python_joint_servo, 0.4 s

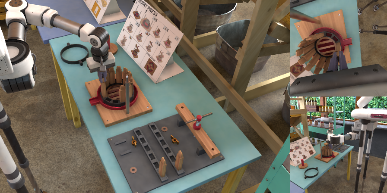R joints -84 94 92 135 88 85 39, 569 96 146, 0 0 -100, -100 0 0, 6. Torso joints 679. Base. Camera 276 -909 1135, 31 61 -73, 91 -42 3
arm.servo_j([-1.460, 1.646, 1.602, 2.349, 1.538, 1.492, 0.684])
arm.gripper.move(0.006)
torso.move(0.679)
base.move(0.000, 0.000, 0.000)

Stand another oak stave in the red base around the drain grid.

arm.servo_j([-1.455, 1.619, 1.670, 2.345, 1.605, 1.462, 0.682])
arm.gripper.move(0.000)
